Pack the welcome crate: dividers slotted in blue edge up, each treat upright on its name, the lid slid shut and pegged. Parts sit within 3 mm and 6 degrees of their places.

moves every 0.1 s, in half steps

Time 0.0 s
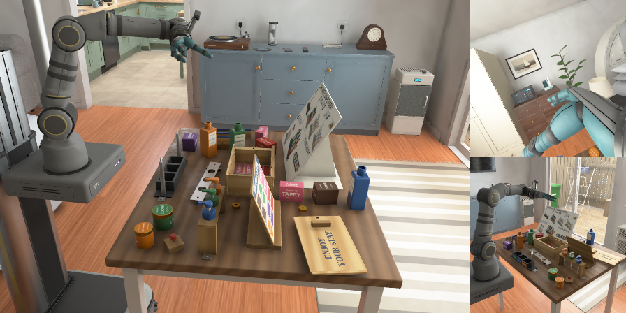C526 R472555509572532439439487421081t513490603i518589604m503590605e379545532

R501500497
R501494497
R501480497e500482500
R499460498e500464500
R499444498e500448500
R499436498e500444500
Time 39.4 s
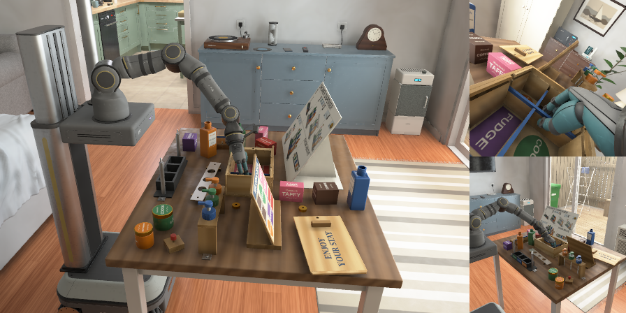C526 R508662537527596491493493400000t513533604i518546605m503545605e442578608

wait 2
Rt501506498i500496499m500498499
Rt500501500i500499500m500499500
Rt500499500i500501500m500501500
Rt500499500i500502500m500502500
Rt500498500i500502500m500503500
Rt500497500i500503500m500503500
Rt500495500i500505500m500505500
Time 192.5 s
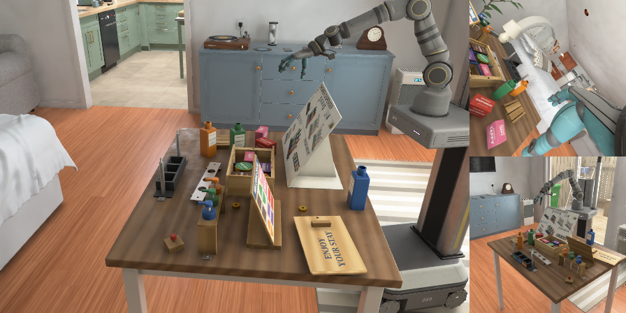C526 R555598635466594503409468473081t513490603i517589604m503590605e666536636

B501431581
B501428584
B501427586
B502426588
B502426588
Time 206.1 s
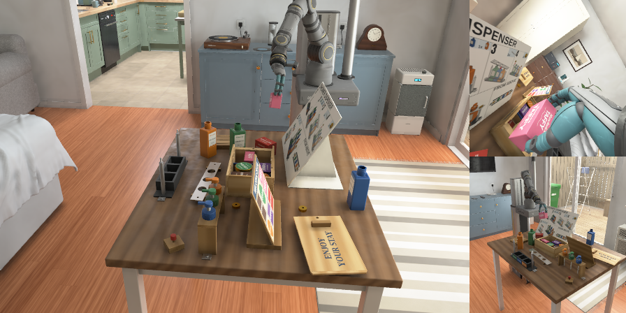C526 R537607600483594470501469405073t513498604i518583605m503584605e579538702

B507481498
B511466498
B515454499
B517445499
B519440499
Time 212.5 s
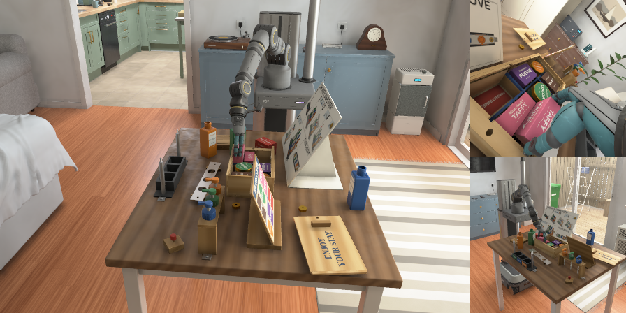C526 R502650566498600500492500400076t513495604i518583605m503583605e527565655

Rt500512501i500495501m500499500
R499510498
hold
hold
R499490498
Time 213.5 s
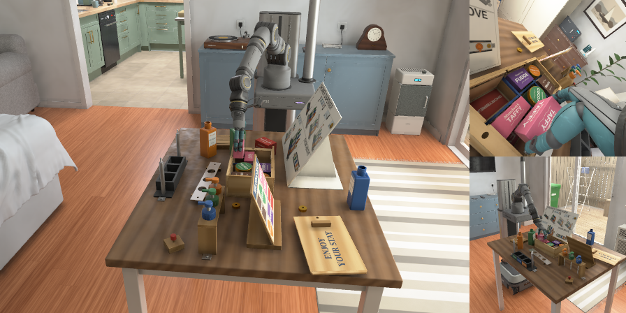C526 R502643565498600501492500400076t513497604i518585605m503585605e528562656

R501450502
R500454500
R500468500
hold
hold
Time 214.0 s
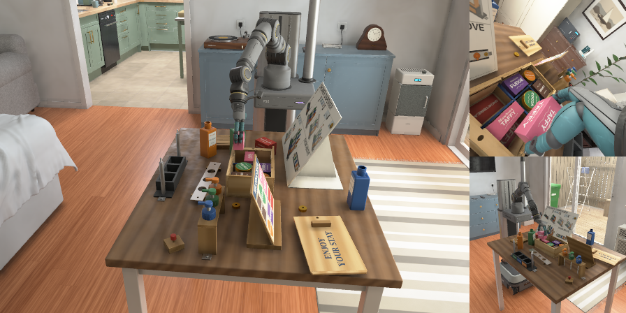C526 R502636565498600501492500400076t512497604i518585605m503585605e530558658

hold
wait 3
R499470502
R497440503
R485402514502502499500
R467386530504502499500
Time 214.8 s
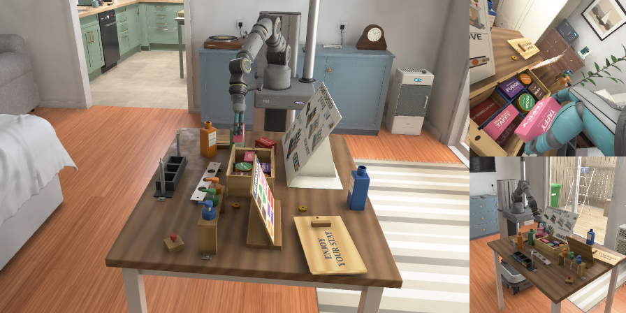C526 R501627566498600501491501400076t512497604i518584605m503585605e531555660

R438398556508502500500
R412426582510502499500
R393460601513504501500
R383480610515504500500
R379494613515504500500
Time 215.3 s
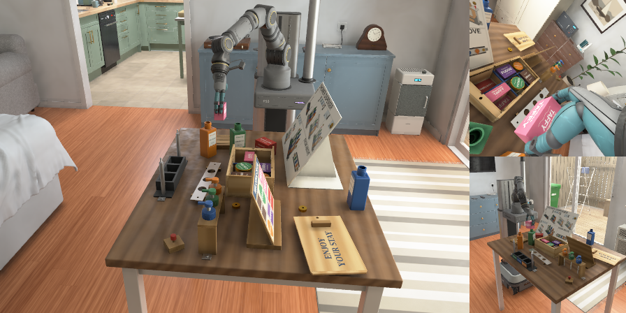C526 R483614584498600509489508401076t512497604i518584605m503585605e526547669

R379498613515504500500e465494530
R383502610515504500500t501510501
R389504604515504500500
R401522593513504501500
R412544582511504501500
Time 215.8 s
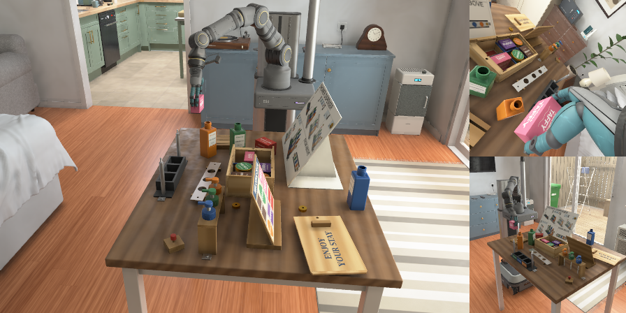C526 R460616606499598518486518402076t513497604i518585605m503585605e519547675

R432574564509502502500
R448596547506502500500
R470608527
R483612515
R493606506
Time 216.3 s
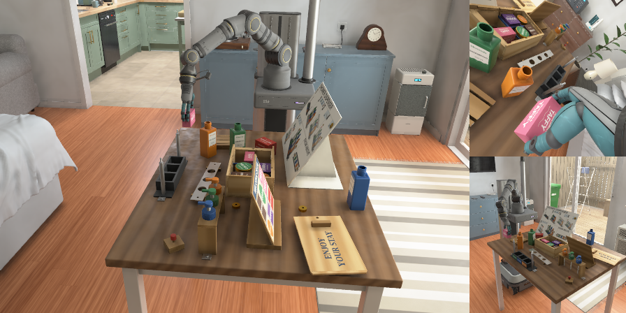C526 R451636614499598521485521403076t513497604i518585605m503585605e511554674

R499596502501500502500
R500584500
R502570499
R502548499
hold
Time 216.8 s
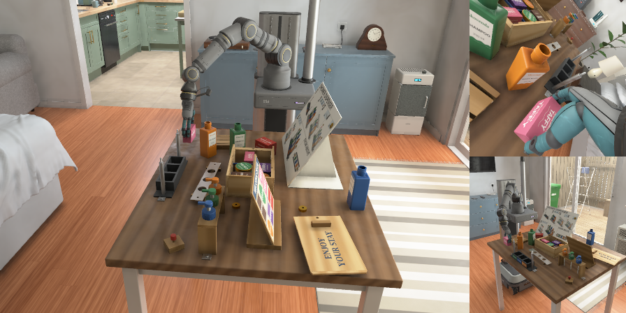C526 R451651615498598522485521403076t513497604i518585605m503585605e507560672

hold
hold
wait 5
R500502500
R500506500502500499500
R499510498
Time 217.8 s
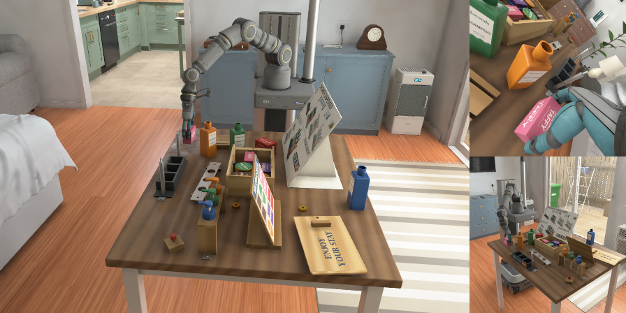C526 R451653615498598522485521403076t513497604i518585605m503585605e506561672

R499512498
R499514498502500499500
R499514498
R499514498504500501500
R499514498
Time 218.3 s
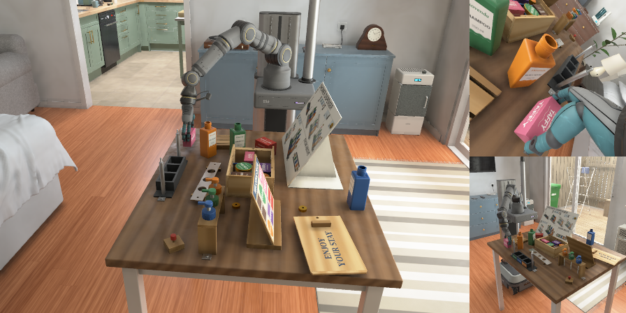C526 R451656614499597524485523404076t513497604i518585605m503585605e506563671

R499514498
R499514498502500499500
R500514500
R502514499
R502514499
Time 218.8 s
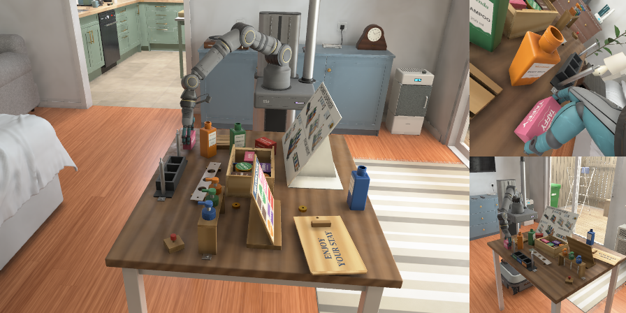C526 R451659614499597525485524404076t513497604i518585605m503585605e505566669

R499514498
R500514500t499510501m501496501
R500512500
hold
hold
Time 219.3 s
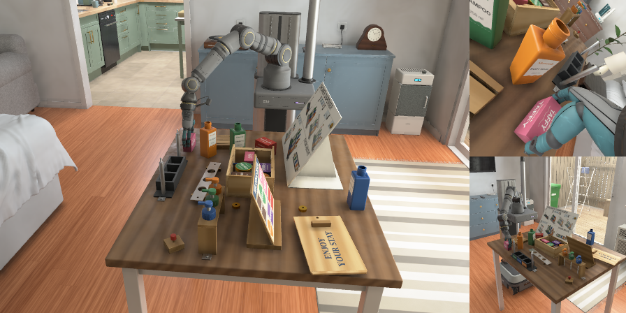C526 R451661614499597525485524404076t512497604i518585605m504585605e505567669

hold
Rt500505501i500496501m500498500
Rt501500500i499500500m500499500
Rt500499500i500501500m500501500
Rt500499500i500502500m500502500
Rt500498500i500502500m500503500
Rt500498500i500503500m500503500
Rt500495499i500503499
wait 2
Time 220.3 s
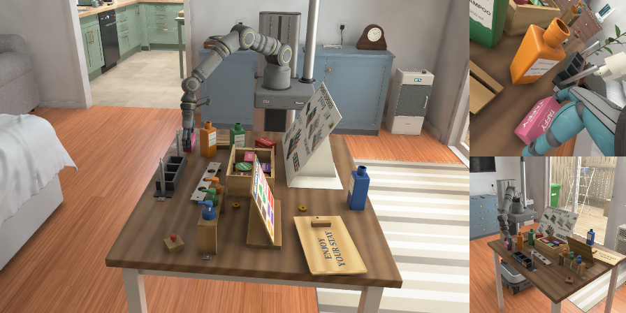C526 R451661614499597525485524404081t513490603i518590604m504589605e504567669

Rt500499500i499500500
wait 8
R500490500
R500470500
R500450500
R502436499
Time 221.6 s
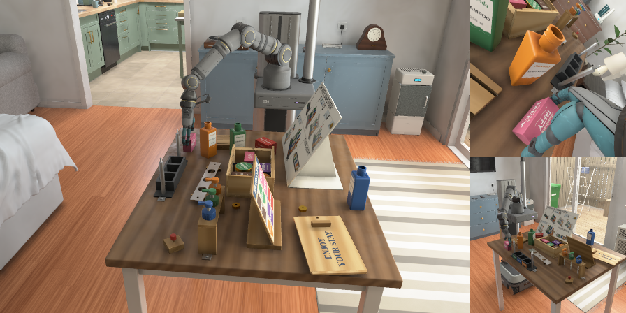C526 R451658614499597525485524404081t512489603i517590604m504589605e505565670

R500434500
R500438500
R500454500
R500472500
hold
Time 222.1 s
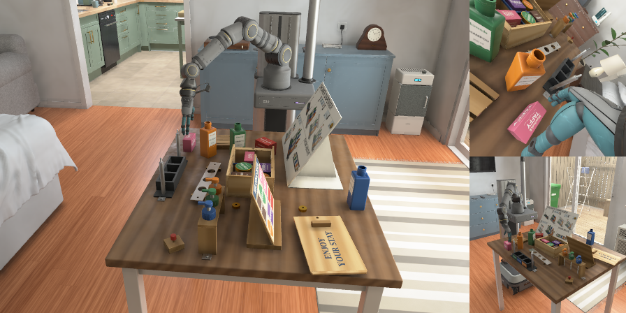C526 R451647614499597525485524404081t512489603i517590604m504589605e508560671

hold
hold
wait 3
R502474499500498500500
R506446498
R522410498496492501500
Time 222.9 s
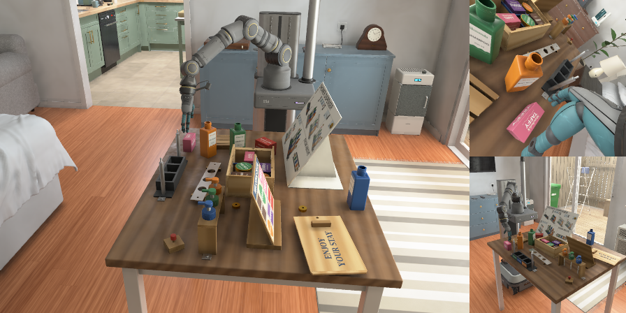C526 R451643614498597525486524404081t512489603i517590604m504589605e509558672

R543392497490486501500
R575396494482476501500
R603416491476468502500
R629446488472460503500
R645472486472454505500
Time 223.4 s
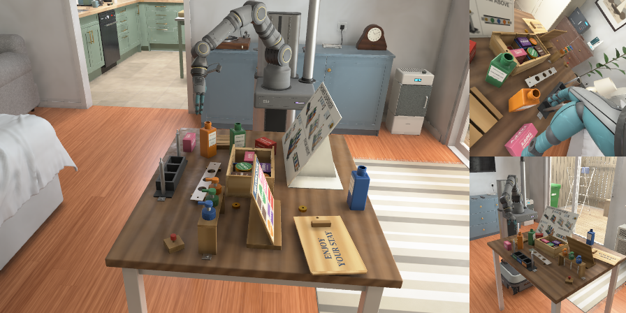C526 R466625612494599512502512401081t512489603i517590604m504589605e518543681

R654490486476452504500
R655498485480450503500
R655500483487450499500
R653500484495450495500
R644502482502454491500
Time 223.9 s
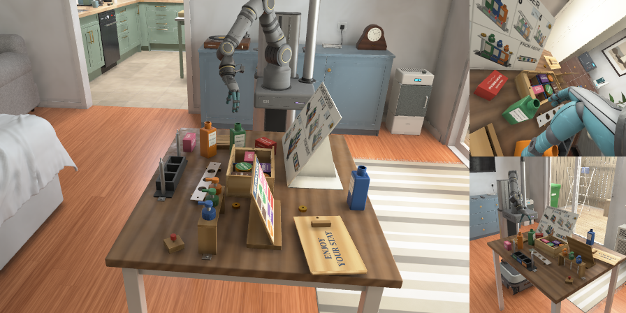C526 R498624608490599496536499407081t512489603i517590604m504589605e526535689

R634506483506458490500
R622520484508462490500
R610540485508464490500e505512465
R590564488508470492500e492522455
R570586491506478492500
